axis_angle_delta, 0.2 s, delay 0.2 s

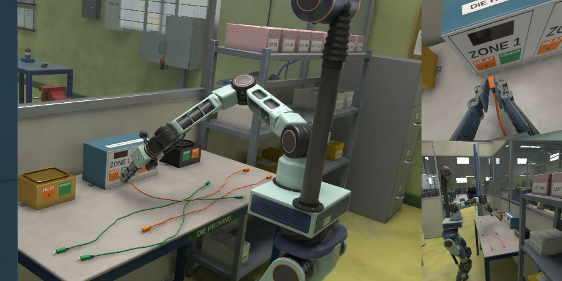R 642 164 887, 68 0 -74, -1 -100 0, 13. Base. Camera -567 1318 1515, 56 -78 -27, -79 -61 11

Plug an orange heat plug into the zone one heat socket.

position: 0.7 0.0 0.0; rotation: 0.41 -0.59 -0.70 0.1; gripper: 0.0
base: 0.0 0.0 0.0
